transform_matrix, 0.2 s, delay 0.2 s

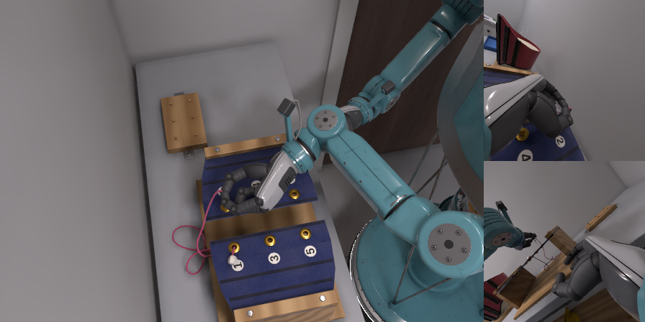R 350 -157 814, 45 89 0, 89 -45 0, 12, tips 18 28 107, 17 66 108, 6 44 74. L 595 -61 930, 90 -26 -34, -28 -96 0, 0, tips 18 -39 107, 19 -49 108, 7 -45 63. Base. Camera 636 326 1674, -11 -51 -85, -97 25 -3
right matrix: -0.004 0.895 0.447 0.350 0.002 -0.447 0.895 -0.157 1.000 0.004 0.000 0.814; gripper: 0.012; thumb: 0.018 0.028 0.107; index: 0.017 0.066 0.108; middle: 0.006 0.044 0.074
left matrix: 0.328 -0.277 0.903 0.595 -0.091 -0.961 -0.262 -0.061 0.940 0.003 -0.340 0.930; gripper: 0.000; thumb: 0.018 -0.039 0.107; index: 0.019 -0.049 0.108; middle: 0.007 -0.045 0.063
base: 0.000 0.000 0.000

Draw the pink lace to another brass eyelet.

right matrix: -0.004 0.895 0.447 0.351 0.002 -0.447 0.895 -0.157 1.000 0.004 0.000 0.815; index: 0.018 0.066 0.108; middle: 0.006 0.044 0.075
left matrix: 0.309 -0.254 0.917 0.603 -0.003 -0.964 -0.266 -0.061 0.951 0.079 -0.298 0.922; thumb: 0.021 -0.055 0.096; index: 0.023 -0.035 0.096; middle: 0.007 -0.044 0.063
